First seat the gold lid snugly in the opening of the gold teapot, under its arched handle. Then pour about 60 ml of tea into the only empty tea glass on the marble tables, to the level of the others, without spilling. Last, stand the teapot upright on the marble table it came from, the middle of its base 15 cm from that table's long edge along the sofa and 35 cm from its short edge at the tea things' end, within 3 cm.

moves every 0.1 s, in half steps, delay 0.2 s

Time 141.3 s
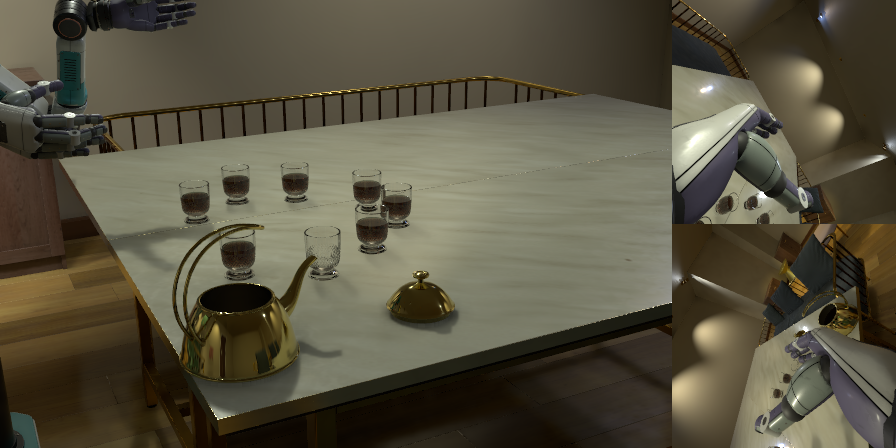C519 R407552547571489570568538437093t515490622i521603619m504605623r487605619l472601598e312611561 L415525700586483451449488415093t515510622i521397619m504395623r487394619l472399598e334600734

hold
Rm500499500
Ri498500500m500485501r500493502l500498501
Ri496500500m500461494r500464501l501481507
Ri495500500m501443477r501442485l504457503
Rm502449466r503440464l509440482
Rm502471471r504462462l509452467
Rm501489484r503484473
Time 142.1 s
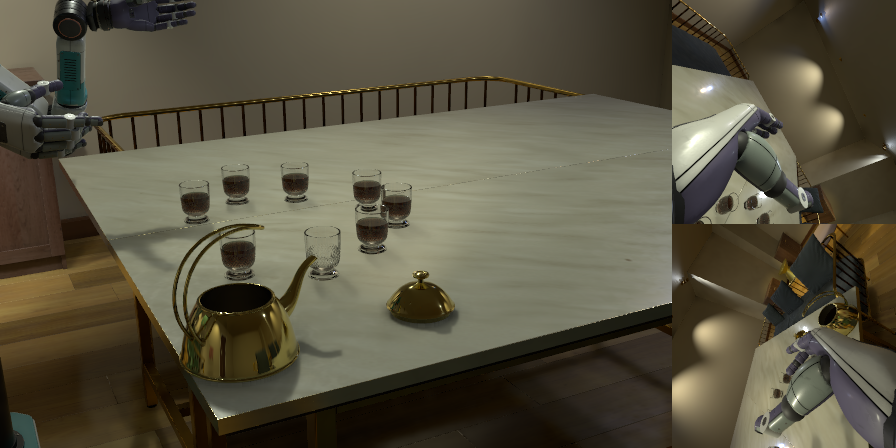C519 R407552547571489570568538437074t515490622i517603619m505555611r487557615l474570605e312611561 L415525700586483451449488415093t515510622i521397619m504395623r487394619l472399598e334600734

Rm501497493r501496488l502495487
Rr500499495l502498494
R513502500499502502500t500504500i499497501r500500497
R534506496496504502500t500508500i499494502
R559510492494504505500t500510500i500491503
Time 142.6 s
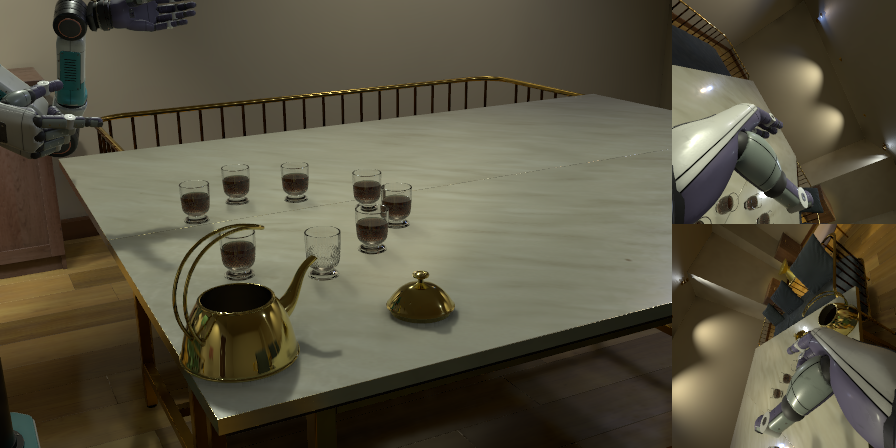C519 R407552547571489570568538437065t515490622i516603619m506536587r491532580l481533572e312611561 L415525700585483451449488415093t515510622i521397619m504395623r487394619l472399598e334600734

R580516491492506507500t500511500i500490503
R593518491490510507500t500511500i500490502
R599518490488510509500t500511500i500490502
R599518490488510509500t500510500i500489501
R597518489486512509500t500507500i500494501 L496498499
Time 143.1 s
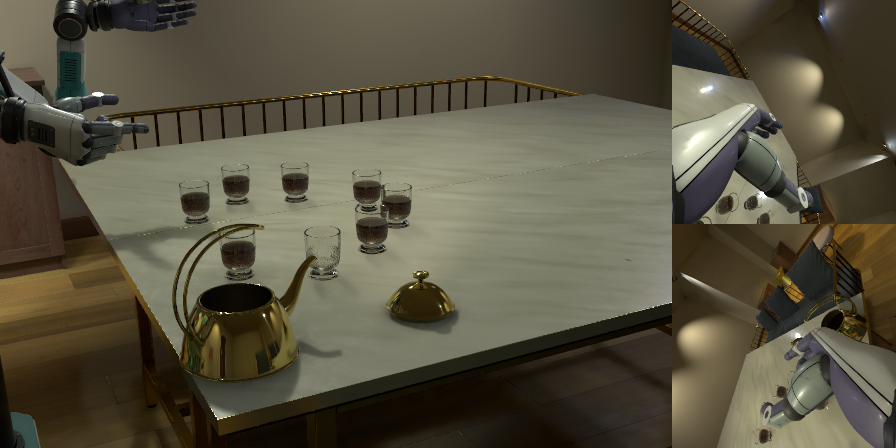C519 R428556545575498566562536430042t515506622i515589622m507536586r491532579l482532571e322609554 L415525700586483451449488415093t515510622i521397619m504395623r487394619l472399598e334600734

R599518490486514509500t500506500i500496500
R603518491487514510500t500504500i500496500 L502500501
R603518488486514512500t500505499i500487499m500499499r500499497l501500499 L501498498
R600516488483514512500t500495500i499500500m500500501r500499499l500501500
R600516491483516512500t500497500i500502500m500500501
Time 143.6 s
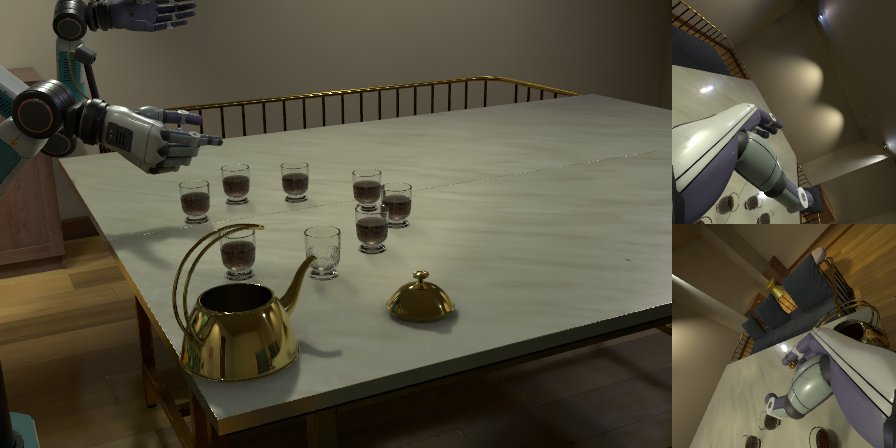C519 R456562542581513557551532420026t515516622i516579623m507536586r491532579l482532571e340603547 L414525700586483451449488415093t515510622i521397619m504395623r487394619l472399598e333600734

R602516492482516514500t500499500i500502500 L500500500
R602516495479516514500t500503500i500501500e580446488 L499500502
R602514495479518514500e580440494
R600514494478520516500
R598512494477520517500
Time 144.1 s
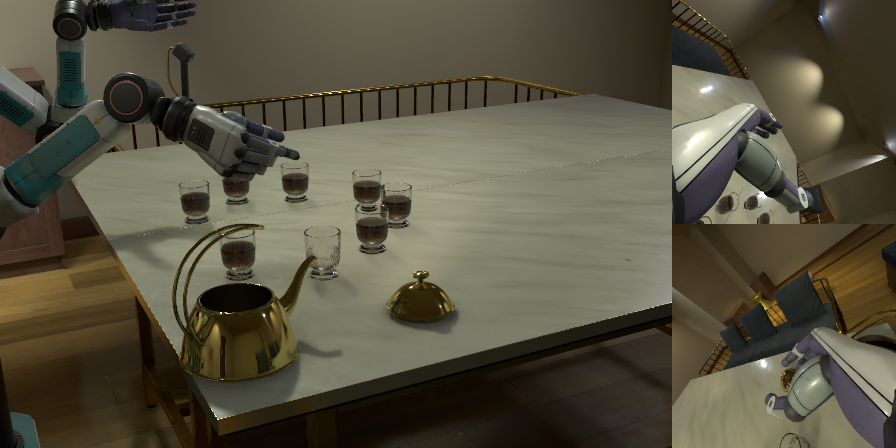C519 R485568539585533542536522409026t515516622i515577623m507536587r491531578l481533570e362591543 L415525700586483451449488415093t515510622i521397619m504395623r487394619l472399598e334600734

R596516493478520516500 L500500500
R594520492479520514500
R589528493480516513500
R580538491486512509500
R562542492491508506500
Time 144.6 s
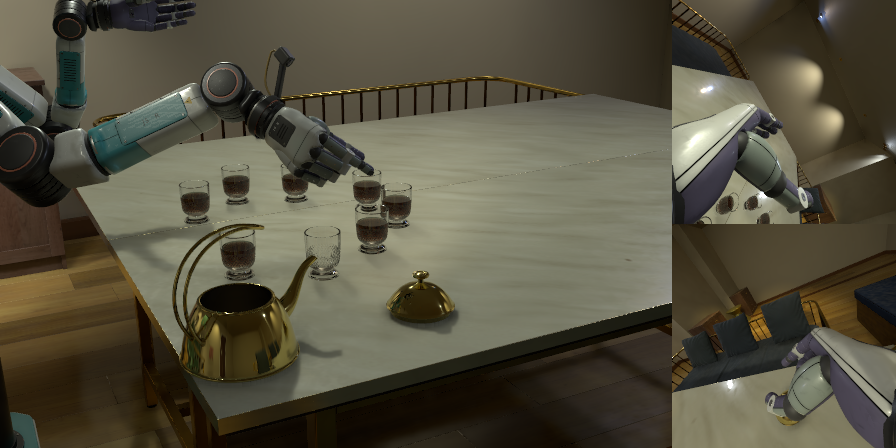C519 R512574536584552517517505402025t515517622i515578623m507536587r491531578l481533570e387576551 L415525700586483451449488415093t515510622i521397619m504395623r487394619l472399598e334600734

R541536496
R522526497
R510512500500500500500
hold
hold
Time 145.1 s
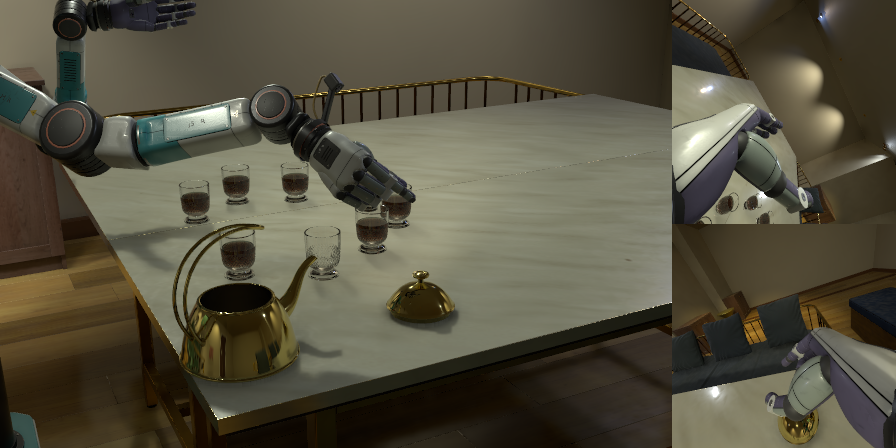C519 R524583534582556510512500401025t515517622i515578623m507536587r491531578l481533570e401569566 L415525700586483451449488415093t515510622i521397619m504395623r487394619l472399598e334600734

hold
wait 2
R498504499e502508504 L498496499
R500512500e504522511 Le516502502
R502522501e506536515 Le525506504
R502530501e505546516 Le532508504
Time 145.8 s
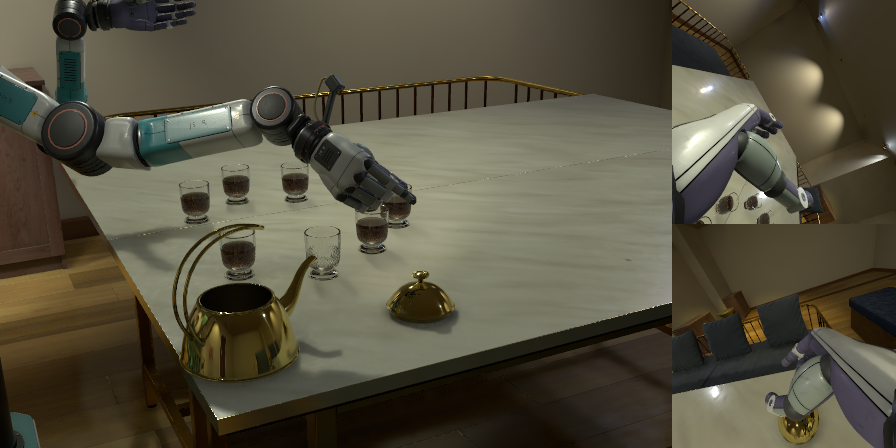C519 R524584534582556510512500401025t515517622i515578623m507536587r491531578l481533570e401569567 L414524700585483451449488415093t515510622i521397619m504395623r487394619l472399598e334600734

R498532499e506550515 Le536508502
R498534499e506552515 Le539508502
R500532500e506550515 Le539508502
R499530502e508548516 Le536508502
R498522499e508540516 L499500502e530506500
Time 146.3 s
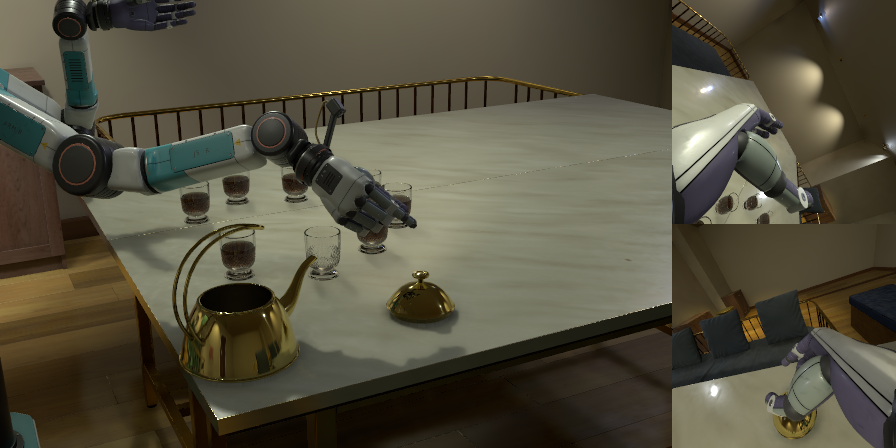C519 R525593534582556510512500401025t515517622i515578623m507536587r491531578l481533570e403582571 L415524700586483451449488415093t515510622i521397619m504395623r487394619l472399598e343603734

R499516502e508530516 Le522506501
R498506499e507518518
Re505508514 L498498499
R500498503
R499500502
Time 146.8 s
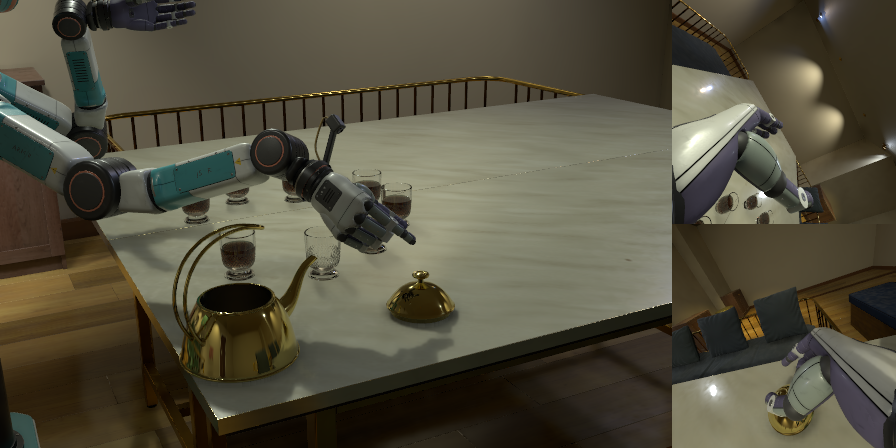C519 R524598533582556510512500401025t515517622i515578623m507536587r491531578l481533570e405592576 L414524700585483451449488415093t515510622i521397619m504395623r487394619l472399598e350604735

L499500502
hold
R503506500t500501500i500498500
R509522494t500502500i500497500m500500499l501500500 L498500499
R514536491t501515497i501485499m500499497r500499497l501499498 L500500497
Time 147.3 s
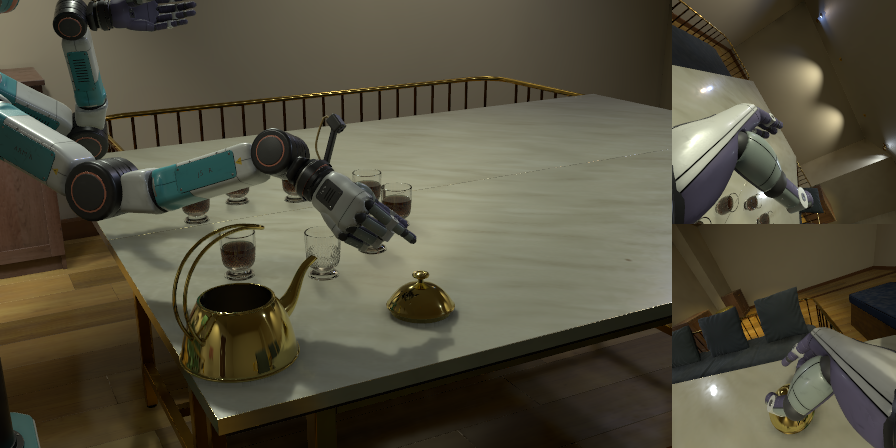C519 R525598534582556510512500401025t515517622i515578623m507536587r491531578l481533570e405592576 L415524700586483451449488415093t515510622i521397619m504395623r487394619l472399598e350604735

R517544491t499500500i500499500m499500500r500500499l501500501
R513544493t499500500i499500500l500500501
R508536496t499497501i499504500m500501501r500501501
R504530498t500501500i500499500
R501526498t501503500i501495500r500500499l501500500
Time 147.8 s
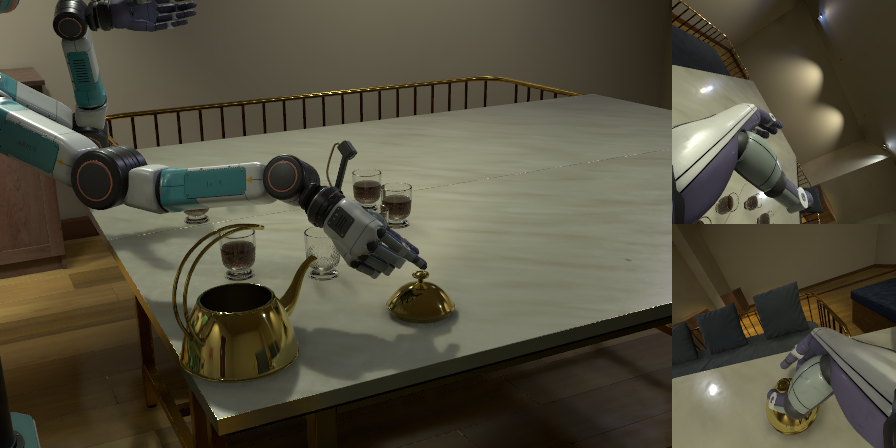C519 R529609532582556510512500401018t515521622i515573623m506536587r491531578l482532570e408587577 L415525700586483451449488415093t515510622i521397619m504395623r487394619l472399598e350604735

R500520500t500501500i500499500r500500499l501500500
Ri500501500
hold
hold
L499500502
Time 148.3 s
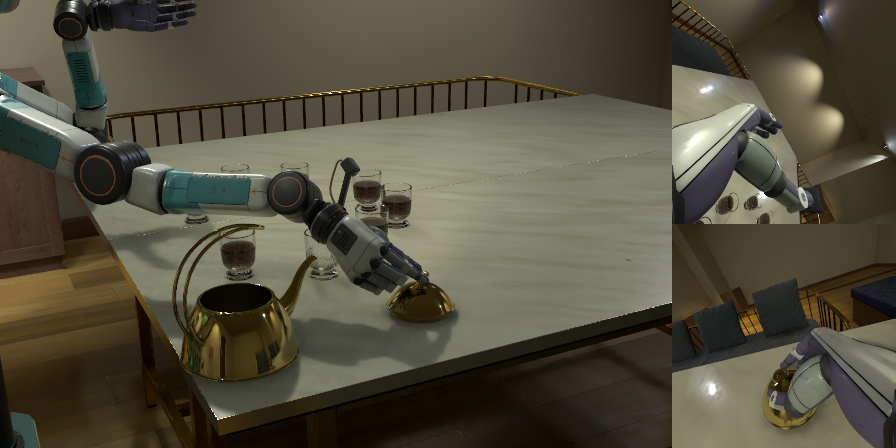C519 R529614532582556510513500401016t515523622i515571623m506537587r491532578l482532570e409585578 L415525700586483451449488415093t515510622i521397619m504395623r487394619l472399598e350604735

L500500500
L500498500
R498498499
R498498499
R498496499
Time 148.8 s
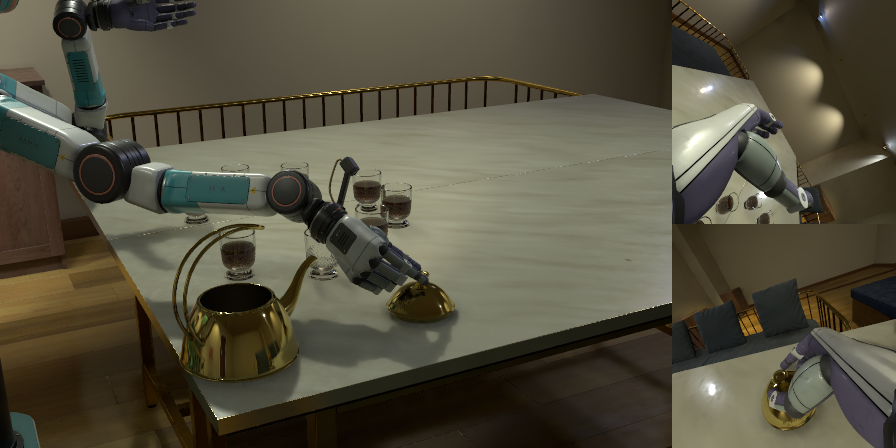C519 R529614532582556510512500401016t515523622i515572623m506537587r491532578l482532570e409585578 L415524700585483451449488415093t515510622i521397619m504395623r487394619l472399598e350604735

R500496500
hold
hold
Rt500502500i500497500
Rt500505500i500495500
Ri500494499
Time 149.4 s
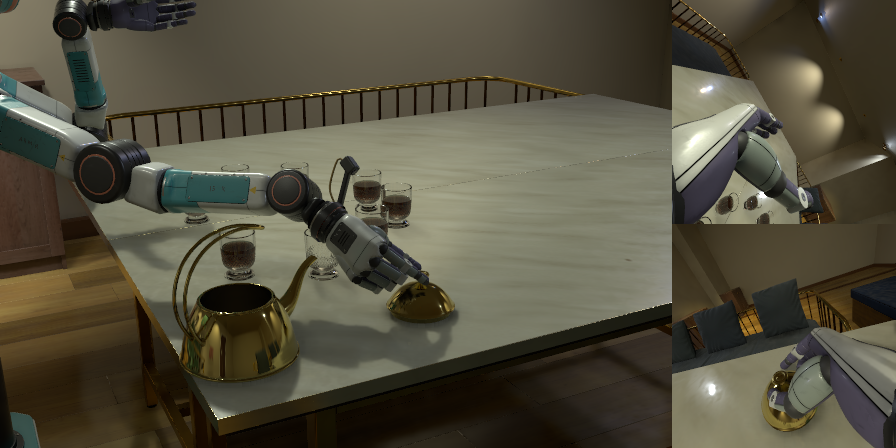C519 R529614532582556510512500401016t515523622i515572623m506537587r491532578l482532570e409585578 L415524700586483451449488415093t515510622i521397619m504395623r487394619l472399598e350604735

Rt500504500i500494499
Rt500504500
Rt500499500i500503500
Rt501505498i501499500m500499499
R500500503t501512496i501491498m500498496r500499496l501499497 L499500502
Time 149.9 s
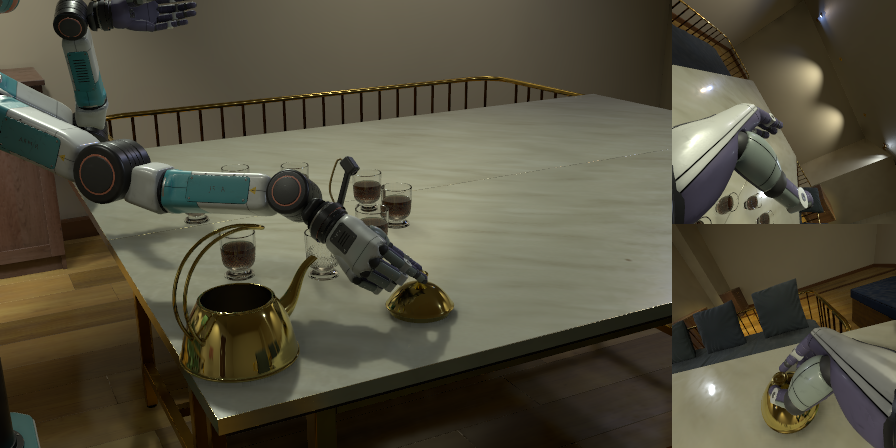C519 R529614531582556510512500401008t515528622i515565622m506537587r491532578l482532570e409585578 L415525700585483451449488415093t515510622i521397619m504395623r487394619l472399598e350604735

R502500504t502517494i502484496l502499496
Rm500498496r500499496
Rm500498496r500499496l502500496
R498498499m500498496r500499496l501499496
Rm500499496r500499496l501499496
